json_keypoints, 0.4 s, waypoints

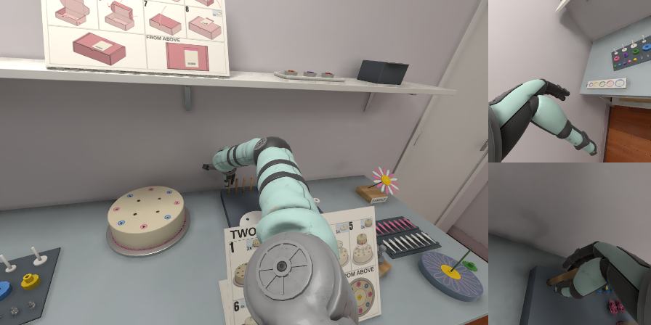R 408 -758 88, 0 0 -100, 13 -99 0, 28, tips 12 19 105, 20 59 105, 5 60 105. L 408 364 508, 0 0 -100, -100 0 0, 81, tips 13 10 103, 18 -89 104, 3 -90 105. Base. Head -66 27. Camera 77 -85 616, 32 -81 -48, -91 -41 8
{"right": {"points": [407.3, -758.3, 207.5, 404.4, -734.3, 87.6, 410.7, -781.5, 87.4], "thumb": [12.2, 19.3, 104.9], "index": [20.1, 59.3, 105.4], "middle": [5.5, 59.7, 105.2]}, "left": {"points": [407.6, 363.3, 627.8, 357.7, 363.7, 507.7, 458.3, 363.7, 507.9], "thumb": [12.7, 10.3, 103.3], "index": [17.8, -89.1, 104.3], "middle": [3.4, -89.5, 105.2]}, "base": [0.0, 0.0, 0.000], "head": [-1.149, 0.468]}

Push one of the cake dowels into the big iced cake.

{"right": {"points": [407.4, -757.3, 203.5, 404.7, -733.9, 83.5, 410.8, -780.0, 83.4], "thumb": [12.3, 21.6, 104.9], "index": [20.1, 57.9, 105.5], "middle": [5.5, 58.2, 105.2]}, "left": {"points": [407.4, 363.8, 627.8, 357.5, 363.9, 507.6, 458.1, 363.9, 507.9]}, "head": [-1.148, 0.468]}
